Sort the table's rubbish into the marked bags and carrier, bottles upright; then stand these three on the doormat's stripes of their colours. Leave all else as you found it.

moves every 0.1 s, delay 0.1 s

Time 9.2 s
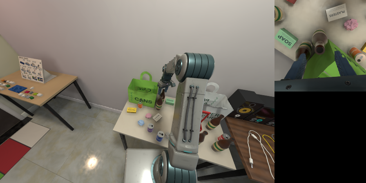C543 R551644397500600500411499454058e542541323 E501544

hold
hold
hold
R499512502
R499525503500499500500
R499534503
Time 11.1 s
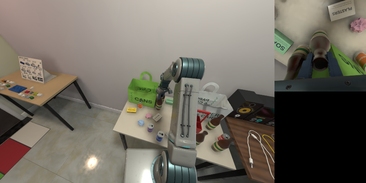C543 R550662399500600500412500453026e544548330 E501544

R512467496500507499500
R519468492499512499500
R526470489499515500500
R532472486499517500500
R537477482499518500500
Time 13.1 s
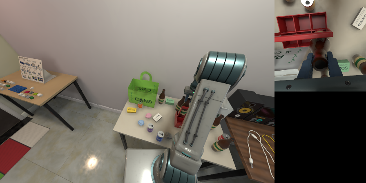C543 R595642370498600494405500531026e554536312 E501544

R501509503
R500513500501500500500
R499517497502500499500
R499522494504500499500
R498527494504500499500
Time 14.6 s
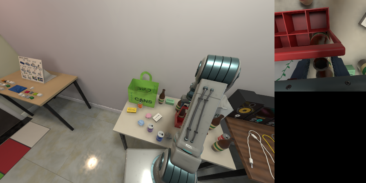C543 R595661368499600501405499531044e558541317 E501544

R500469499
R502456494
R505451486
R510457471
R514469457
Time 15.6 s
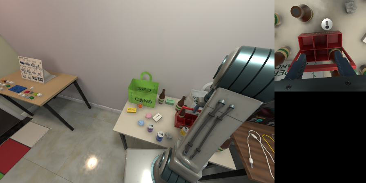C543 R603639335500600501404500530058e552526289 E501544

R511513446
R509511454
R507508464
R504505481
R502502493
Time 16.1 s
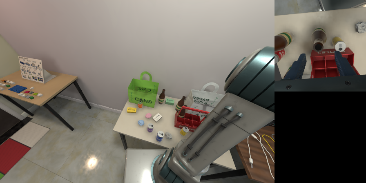C543 R607644314500600501404500530058e552524283 E501544

hold
hold
R500512501
R501525503
R501534503
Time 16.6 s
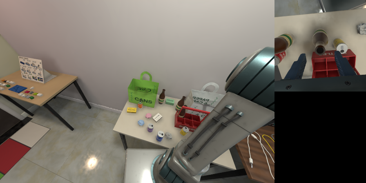C543 R608649314500600500405500530058e555526286 E501544

R501534501
R500530500
R500523500500500500460
R500514500500500500460
R500506500500500500466
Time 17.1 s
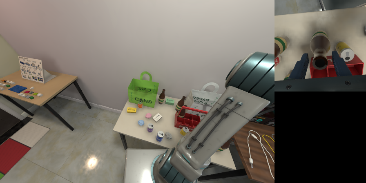C543 R608662315500600500405500530026e564531294 E501544

hold
R500503500
hold
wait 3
R500489500
R500474501
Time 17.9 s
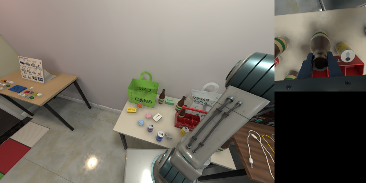C543 R608662315500600500405500530026e563530293 E501544

R502459507
R503454514501500499500
R506455525
R504460532502500499500
R496468539
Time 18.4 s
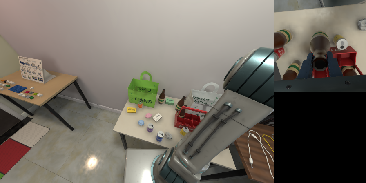C543 R609642322501600501405500530026e553525286 E501544

R485477542502500500500
R474489542502500500500
R469499539
R466510535502500499500
R467516529
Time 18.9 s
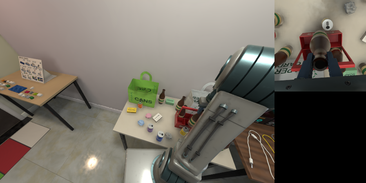C543 R599635342501600504405500530026e549525289 E501544

R473515521
R481511514501501500500
R490506507
hold
hold
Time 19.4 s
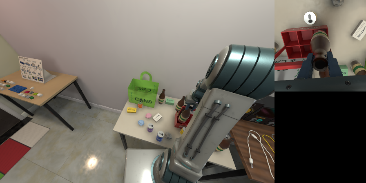C543 R589641350502600505405500531026e548526293 E501544

hold
hold
R500502500
R500505501
R500510501
R500513501
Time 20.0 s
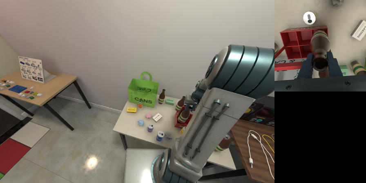C543 R589642351502600505405500531026e548527295 E501544

R501518502498500501500
R501522504497500501500
R502527505497500501500
R502529504497500501500
R501525502
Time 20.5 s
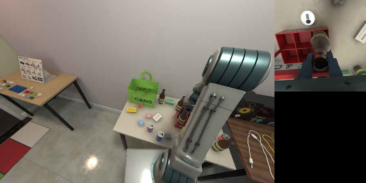C543 R589654352501600502405500531026e553532305 E501544

R500517501
R500509499
R500505499
hold
hold
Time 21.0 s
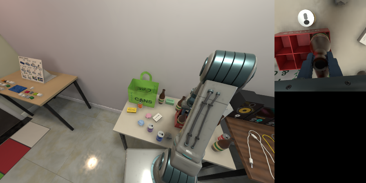C543 R590661353500600500405500531026e555534308 E501544

hold
R500499500500500500518
R500496500
R498485498
R495473493500502500500
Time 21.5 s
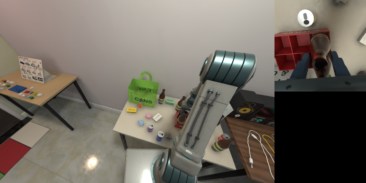C543 R589660353500600500405500531044e554533307 E501544

R485469482498507501500
R475474472496513502500
R464485469496516502500
R456496472496517502535
R450508480496517502500
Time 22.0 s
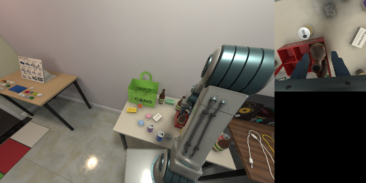C543 R578648342498600497412500547044e544526293 E501544

R447515487495516503500
R446519493496516503500
R446521496496516503500
R447523500497517504500
R448524503497517504500
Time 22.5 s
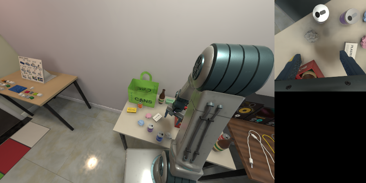C543 R551657337492599491429500571079e538526297 E501544

R449525505497517504500
R450524505498516504500
R458521505498513504500
R468515504499510503500
R482508503
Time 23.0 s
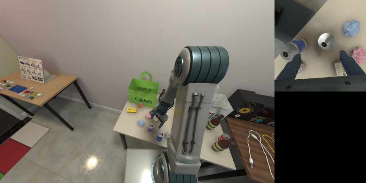C543 R527668339483598490450500587079e533532309 E501544

R493503501500502501500
R500500500
hold
hold
hold
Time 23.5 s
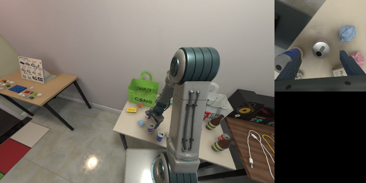C543 R524670339481598490453500588079e533532310 E501544

R499513500
R498527501
R497536500
R498535499
R498530498
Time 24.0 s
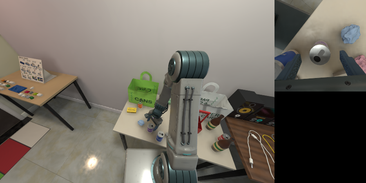C543 R523682339481598490453500588079e536540322 E501544

R498524499500500500462
R498515499
R499507499
hold
hold
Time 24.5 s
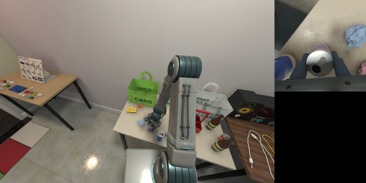C543 R522689339481598490453500588045e538546329 E501544

hold
hold
R501487501
R503471504
R505456510500501500500
R507451517500502500500
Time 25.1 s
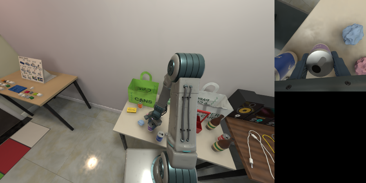C543 R523679341481598490454500589045e534538320 E501544

R508451527500506500500
R509455534500511500500
R509459540500513500500
R510462542500511500500
R510463543500510500500
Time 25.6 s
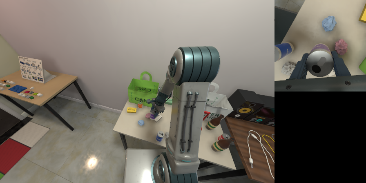C543 R528656358480598494469500595045e531531307 E501544

R510463543500511500500
R509464544500511500500
R508465546500511500500
R507467547500511500500
R506469548501510500500
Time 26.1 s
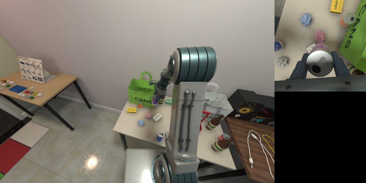C543 R532638381479598497487500599045e531532310 E501544

R505472549501510500500
R503478551500510500500
R497491553500512500500
R491506554501513500500
R486522549501512500500
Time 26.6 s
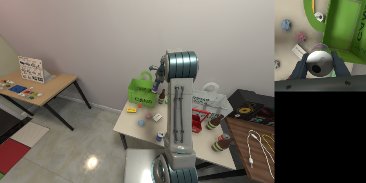C543 R532630407479598501507500600045e529542325 E501544

R484534542501511500500
R484543535501511500500
R485548529501510500500
R489552521501507500500
R492555514500504500500
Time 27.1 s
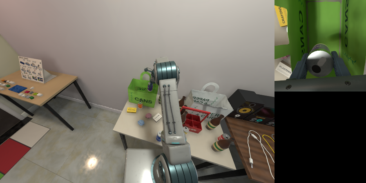C543 R525651424480598505524500597045e525560341 E501544

R496556508500503500500
R498557503
R500556500501501500500
R501553499501501500500
R501543500
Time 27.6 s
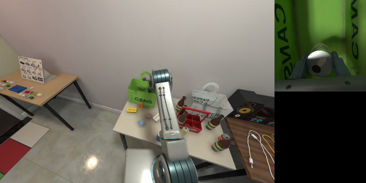C543 R524680426480598506527500596045e525574350 E501544

R500530500500501500500
R500514500
hold
R500500500
hold
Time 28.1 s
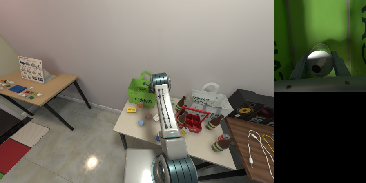C543 R524688426480598506528500596045e525579352 E501544

R500500500500500500518
R500498500
R500494500
R500483500500499500500
R500470500500497500500
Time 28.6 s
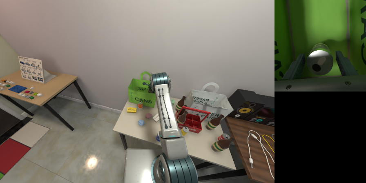C543 R524685426480598506528500596063e525578351 E501544

R500456500500495500500
R501448499500495500500
R504445498500494500500
R508448497500492500500
R513460495500487500500
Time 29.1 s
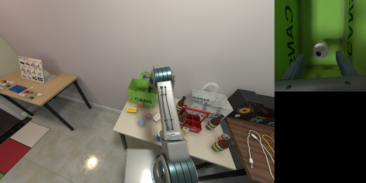C543 R525660426480598504518499598063e526565345 E501544

R517472494500483500500
R521481492499480500500
R523484492499480500500
R524486492500480500500
R523488492500481500495
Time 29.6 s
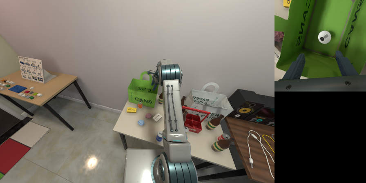C543 R536649422480598497485500599063e533561342 E501544

R527489492500481500500
R530491493500481500500
R531493494500480500500
R530496496499480500500
R529497498499481500500
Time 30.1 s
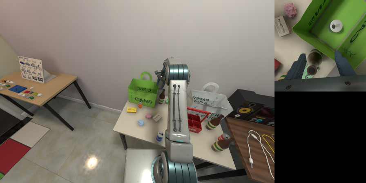C543 R550645419482598490452500588058e542562342 E501544

R528498498500482500500
R525498498500484500500
R519498498500488500500
R510499500500493500500
hold
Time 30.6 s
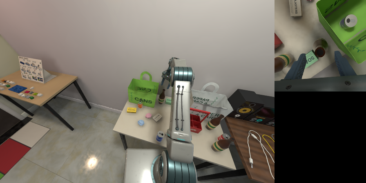C543 R561644418485598486432500574058e547565344 E501544

R500500500
hold
R500502500
R500512500
R499524500
R498533499
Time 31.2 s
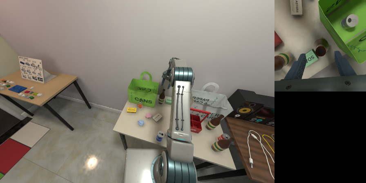C543 R561647418485598486432500573058e548567345 E501544

R497535499
R498530498
R498524498500500500460
R499514499500500500460
R499507500500500500469
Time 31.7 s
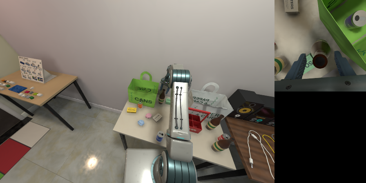C543 R560662417485598486432500573029e548571347 E501544

R500503500
hold
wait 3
R502487500
R504470500
R508451497
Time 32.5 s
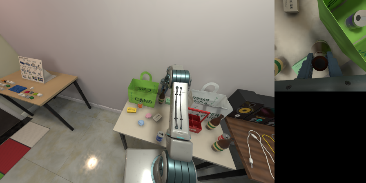C543 R560659417485598486432500573026e548569346 E501544

R512444491500499500500
R518445484500496500500
R521449477500493500500
R525454471499493501500
R526457468499494501500
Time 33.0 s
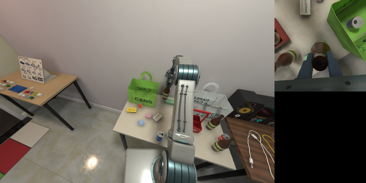C543 R568633410486598485427500569026e550555336 E501544

R529460466499494500500
R530461465499493500500
R532463466499493500500
R535465466499494501500
R537468467500494501500
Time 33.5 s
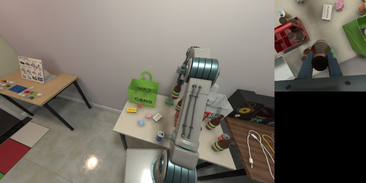C543 R583614392487597482420500560026e555544323 E501544

R540470466500494500500
R543474467499494500500
R544479467499494500500
R546492467499493500500
R544506467499492500500
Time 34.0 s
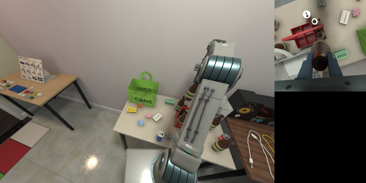C543 R605601375488597480414500551026e562540315 E501544

R537525472499491501500
R529540478499492501500
R520551484499493500500
R515555488499493500500
R512556490499493500500
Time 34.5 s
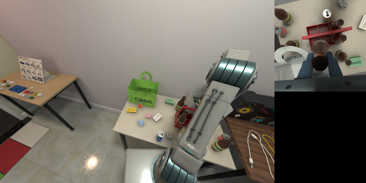C543 R620618363490597477408500539026e568543314 E501544

R511552490499494500500
R509542492499496500500
R506529494500497500500
R503515497500498500500
hold
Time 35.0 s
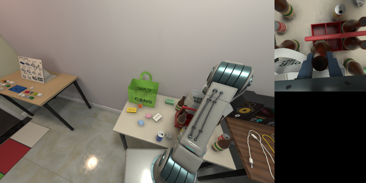C543 R625640359492597475405500531026e573548317 E501544

hold
hold
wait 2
R500503500
R500508500
R500512500
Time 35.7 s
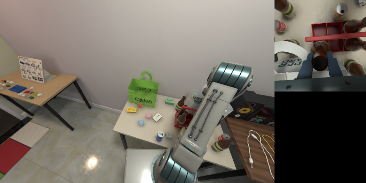C543 R625641359492597475405500531026e573548318 E501544

R500514499
R498517497502500499500
R498522495503500498500
R498526495504500498500
R498529496503500499500
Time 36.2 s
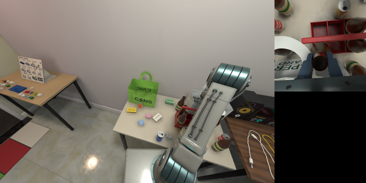C543 R625651358494597478405501531026e574549319 E501544

R499525497
R499518499
R500510500
R500505500
hold
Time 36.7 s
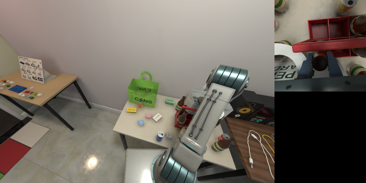C543 R624661357494598480405501531026e576552320 E501544

R500500500
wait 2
R500499500500500500518
R499495500
R499484500
R498471499
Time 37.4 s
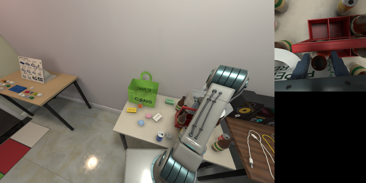C543 R624660357494598480405501531044e575551320 E501544

R497458497
R495453491
R493462476
R493476460501500500500
R503491451505500499500
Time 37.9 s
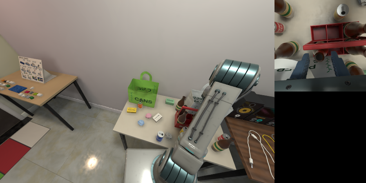C543 R622641351495598480405501530044e568539308 E501544

R514500451509500497500
R523505453511500497500
R526505455512500496514
R527505455513500496500
R526505454514500496500
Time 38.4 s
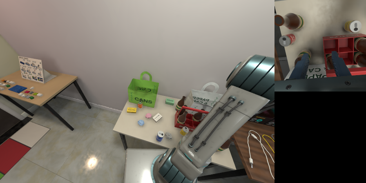C543 R631641327500600497405501531058e568532291 E501544

R526505454513499496500
R525505456512499496500
R521504464509500497500
R516503472507500498500
R509502485
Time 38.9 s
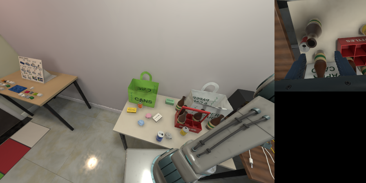C543 R643644306506598518405500530058e573531279 E501544

hold
R500500500500500500500
R500499501
R500501501
R501512504
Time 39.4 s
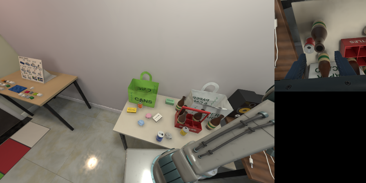C543 R644644303506598520405500530058e574531278 E501544

R502525506
R503533506
R502534505
R501530504
R500524503500500500460
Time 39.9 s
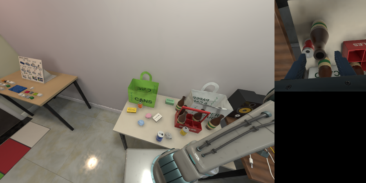C543 R645657305506598520405500530058e584537280 E501544

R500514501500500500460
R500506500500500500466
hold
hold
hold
